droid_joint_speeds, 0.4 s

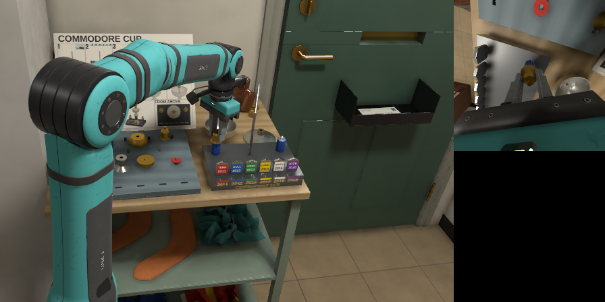R joints 22 1 107 0 72 24, 609 -217 882, 0 0 -100, 71 70 0, 25. Camera -502 -244 1590, 82 0 -57, 5 -100 8

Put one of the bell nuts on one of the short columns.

[0.00, 0.00, -0.01, 0.00, 0.02, -1.49, 0.63]
